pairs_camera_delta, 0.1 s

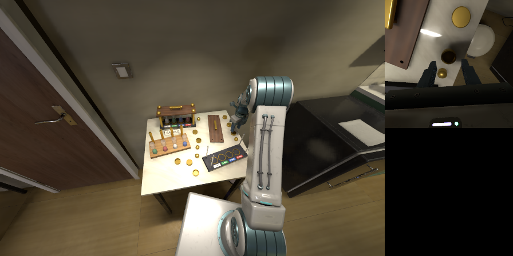R 287 3 853, 0 68 74, 85 -38 35, 47. Base. Head 13 48. Camera 693, 0 -67 -74

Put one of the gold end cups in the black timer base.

position x=+1 y=+9 z=+11 rotation rx=-0.1 ry=-0.1 rz=-0.2 | base forward=+0 left=+0 turn_left=+0.0
